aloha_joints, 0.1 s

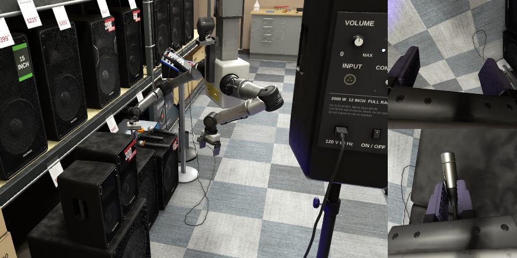R joints 50 41 -71 79 -96 55 -53, 571 -212 700, 13 47 -87, 98 -18 5, 18. L joints 21 103 -47 138 -103 60 67, 279 423 869, 6 -3 -100, 39 -92 5, 94. Torso joints 269. Base. Camera 948 2049 1806, -31 -85 -42, -94 34 0
[0.360, 1.798, -0.827, 2.413, -1.804, 1.046, 1.174, 1.00, 0.877, 0.711, -1.238, 1.376, -1.677, 0.955, -0.930, 0.19, 0.269, 0.000, 0.000, 0.000]

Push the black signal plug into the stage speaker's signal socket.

[0.360, 1.798, -0.827, 2.413, -1.805, 1.048, 1.174, 1.00, 0.924, 0.802, -1.244, 1.590, -1.813, 0.961, -0.713, 0.00, 0.269, 0.000, 0.000, 0.000]
